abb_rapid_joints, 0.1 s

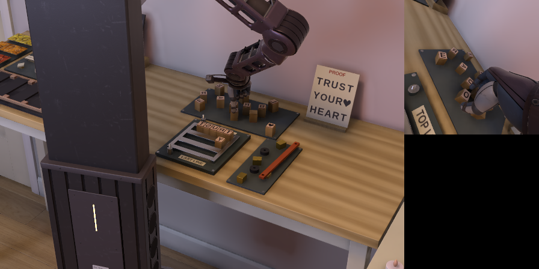R joints 1 58 -58 102 -11 -33 74, 320 -243 876, 0 0 -100, 98 17 0, 21, tips 13 17 105, 13 63 105, 5 37 62, -8 34 55, -18 32 50. Torso joints 899. Base. Camera -1359 -616 1858, 81 23 -53, 27 -96 -1
MoveAbsJ [0.8,58.3,-58.2,102.5,-10.7,-32.8,74.2], vmax, fine, tool0;
g_MoveTo 20.7;
Set_thumb [12.6,16.6,104.6];
Set_index [12.6,62.9,105.5];
Set_middle [5.1,36.7,62.4];
Set_ring [-8.0,33.9,55.1];
Set_little [-17.6,32.4,49.6];
Set_torso [898.6];
Set_base [0.0,0.0,0.0];

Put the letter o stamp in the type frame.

MoveAbsJ [2.2,58.1,-59.5,102.2,-10.8,-34.0,76.0], vmax, fine, tool0;
g_MoveTo 20.8;
Set_thumb [12.7,16.4,104.6];
Set_index [12.6,62.7,105.5];
Set_middle [4.9,36.5,62.3];
Set_ring [-8.0,34.0,55.2];
Set_little [-17.9,32.9,49.4];
Set_base [-0.1,0.0,0.0];
